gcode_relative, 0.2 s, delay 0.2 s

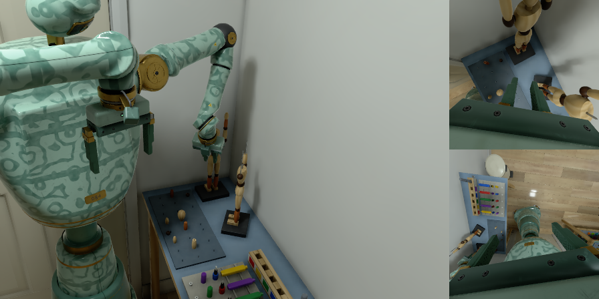R 348 -18 645, 0 1 -100, 0 -100 -1, 110. L 25 516 275, -19 33 -93, 85 53 1, 27. Base. Camera 965 -336 1080, -61 60 -51, 67 74 7

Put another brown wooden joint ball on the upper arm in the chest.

T2 G91 G1 X-31.4 Y-2.4 Z-33.3 A0.1 B-0.2 C4.8 S27.1
